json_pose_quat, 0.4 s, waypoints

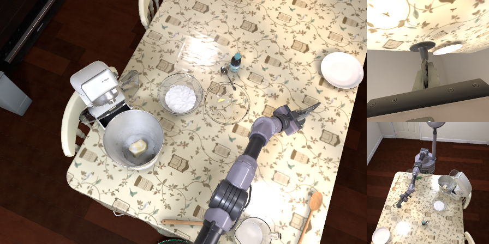R 852 -233 129, 69 -58 -43, 65 76 2, 5. Camera 206 36 1302, 33 14 -93, 39 -92 0
{"arm": {"position": [0.852, -0.233, 0.129], "rotation": [0.504, 0.296, 0.792, -0.176], "gripper": 0.005}}

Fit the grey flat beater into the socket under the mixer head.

{"arm": {"position": [0.779, -0.140, 0.239], "rotation": [0.356, 0.441, 0.822, -0.054], "gripper": 0.000}}
